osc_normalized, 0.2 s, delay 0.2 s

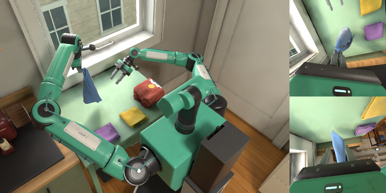R 665 -54 928, -1 80 -59, -100 -1 0, 48. L 685 138 1103, 18 -10 -98, -85 49 -20, 4. Base. Camera -249 470 1912, 51 -44 -74, -64 -77 1

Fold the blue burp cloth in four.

[-0.004, 0.004, 0.006, 0.000, 0.000, 0.000, 0.14, 0.006, 0.018, 0.003, -0.025, 0.014, 0.123, 0.89, 0.000, 0.000, 0.000]
